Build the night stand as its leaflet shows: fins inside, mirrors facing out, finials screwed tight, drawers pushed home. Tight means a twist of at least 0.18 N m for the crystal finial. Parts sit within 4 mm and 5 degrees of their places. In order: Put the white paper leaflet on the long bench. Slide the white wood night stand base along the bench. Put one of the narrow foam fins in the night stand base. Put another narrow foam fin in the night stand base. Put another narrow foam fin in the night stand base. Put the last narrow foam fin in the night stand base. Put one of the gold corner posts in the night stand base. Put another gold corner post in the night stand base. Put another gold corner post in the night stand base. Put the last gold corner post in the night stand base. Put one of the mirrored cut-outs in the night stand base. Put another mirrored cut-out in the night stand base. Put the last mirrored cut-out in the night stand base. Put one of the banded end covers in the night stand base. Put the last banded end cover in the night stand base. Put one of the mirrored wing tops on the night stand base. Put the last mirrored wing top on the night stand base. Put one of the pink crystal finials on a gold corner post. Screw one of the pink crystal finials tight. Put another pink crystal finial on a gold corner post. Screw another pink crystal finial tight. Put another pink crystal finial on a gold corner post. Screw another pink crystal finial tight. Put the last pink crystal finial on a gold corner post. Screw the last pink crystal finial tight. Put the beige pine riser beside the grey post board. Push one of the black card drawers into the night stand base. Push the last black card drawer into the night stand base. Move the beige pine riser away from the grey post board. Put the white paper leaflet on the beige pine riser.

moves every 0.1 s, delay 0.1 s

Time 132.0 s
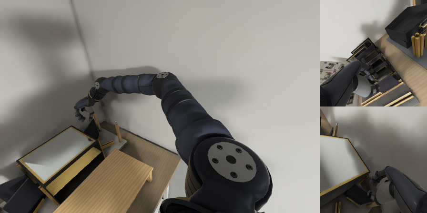C536 R406622390490599499401490502018t515530624i524563625m507563626r490540566l479539560e505559360 L363626141500600500586500450018t515470625i523437626m506437626r490460566l478461560e459584105 E440536

L499515500
L499521499
L500522500
L500520500e501506502
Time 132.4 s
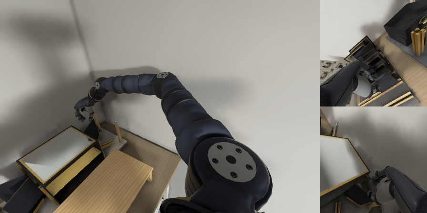C536 R406622390490599499401490502018t515530624i524563625m507563626r490540566l479539560e505559360 L363634141500600500586500450018t515470625i523437626m506437626r490460566l478461560e459584105 E440536

L500516500
L500510500
hold
hold
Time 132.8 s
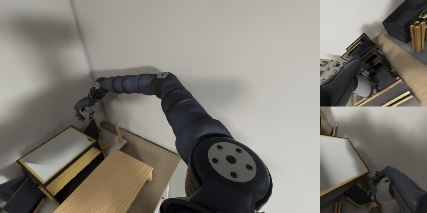C536 R406622390489599499401490502018t515530624i524563625m507563626r490540566l479539560e505559360 L363639141500600500586500450018t515470625i523437626m506437626r490460566l478461560e458585105 E440536

Lt500495500i500505500m500505500
Lt500494500i500506500
Lt500494500i500506500m500506500
Lt500495500i500507500m500506500
Lt500495500i500506500m500506500
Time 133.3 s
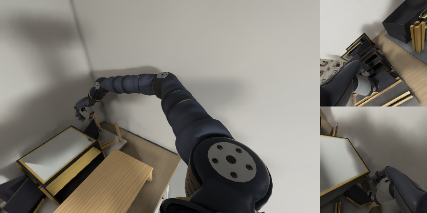C536 R406622390490599499401490502018t515530624i524563625m507563626r490540566l479539560e505559360 L363639141500600500586500450006t515464625i524443626m506443626r490460566l478461560e459585105 E440536

Lt500495499i500506499m500506499
Li500503498m500502498
Lt501491497i499504498m500502498r500500498l501500498
Lt501489496m500503498r500500497
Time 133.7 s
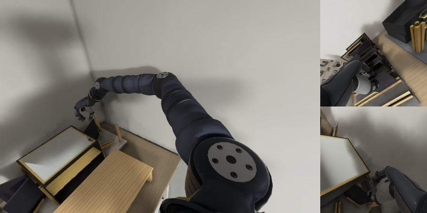C536 R406622390489599499401490502018t515530624i524563625m507563626r490540566l479539560e505559360 L363639141500600500586500450001t515463625i524446626m506446625r490460566l478461560e458585105 E440536

Li498506498m500504498r500500497l501500497
Lm499505498r500500497
Lr500500497l501500498
Lr500500497l501500498
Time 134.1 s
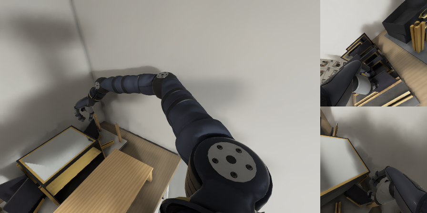C536 R406622390490599499401490502018t515530624i524563625m507563626r490540566l479539560e505559360 L363639141500600500586500450001t515461624i524446626m507446625r490460562l479461557e459585105 E440536

L500498500
L500490500m500504498r500499497l500500498
L501480500
L500465500r500499497l500500498e500495498
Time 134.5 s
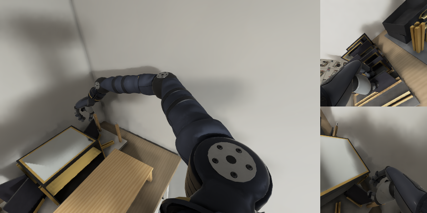C536 R406622390490599499401490502018t515530624i524563625m507563626r490540566l479539560e505559360 L363636141500600500586500450001t515462624i524446626m506446625r490459559l479460554e459584105 E440536

L500452500e498494498
L500443500e494492498
L500439500r499499499l500499499e490490498
L500441501e486490499
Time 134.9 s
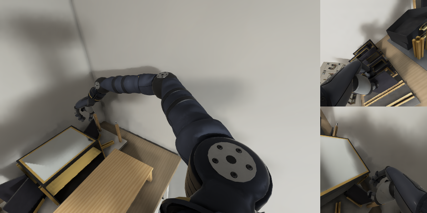C536 R406621390489599499401490502018t515530624i524563625m507563626r490540566l479539560e505559360 L363618141500600500586500450000t515462624i524446626m506446625r490459557l479461552e458582104 E440536

L500447501e485489499
L500459500r500498499l500499499e486491500
L500473500
L500487500
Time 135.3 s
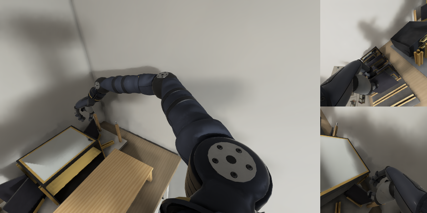C536 R406622390490599499401490502018t515530624i524563625m507563626r490540566l479539560e505559360 L363595141500600500586500450000t515462624i524446626m506446625r490457556l478459551e451578104 E440536

L500496500
hold
hold
hold
Re502508500
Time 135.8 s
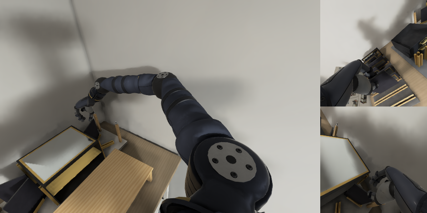C536 R406622390490599499401490502018t515530624i524563625m507563626r490540566l479539560e505559360 L363593141500600500586500450000t515462624i524446626m506446625r490457556l478459551e451577104 E440536

Re504515500
Re503517500
Re503516499
Re501517499
